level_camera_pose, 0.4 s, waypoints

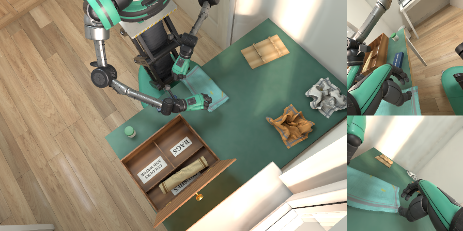R -9 1340 541, 41 91 11, 87 -42 27, 23, tips 15 28 124, 24 66 125, 6 66 125, -10 40 66, -21 39 59. L -127 1341 712, 5 100 5, 59 -7 81, 23, tips 15 -28 124, 24 -66 125, 6 -66 125, -10 -40 66, -22 -39 60. Base. Camera 2203, -11 93 34, 99 12 0
R498835385541591511587458527023t500500500i500500500m500500500r500500500l500500500 L468835428505600505559493581023t500500500i500500500m500500500r500500500l500500500 B500500500

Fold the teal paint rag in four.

R496834386541591509588458523024t500499500l501500500 L469834429501600500555500583024i500501500l501500499
